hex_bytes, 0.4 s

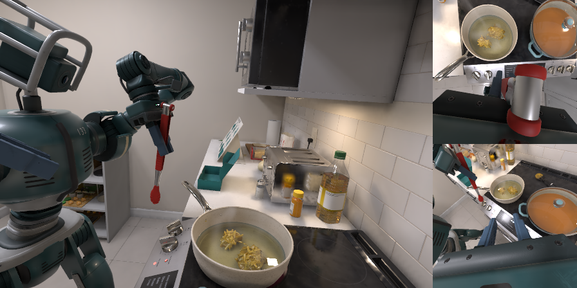R -210 101 259, 55 61 57, 73 -1 -68, 36. L -115 152 527, 40 90 -15, -33 -1 -94, 13. Base. Camera 470, 1 24 97, 100 -6 0

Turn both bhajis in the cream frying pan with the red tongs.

800800800800800800AD1800800800800800800EC5800800800
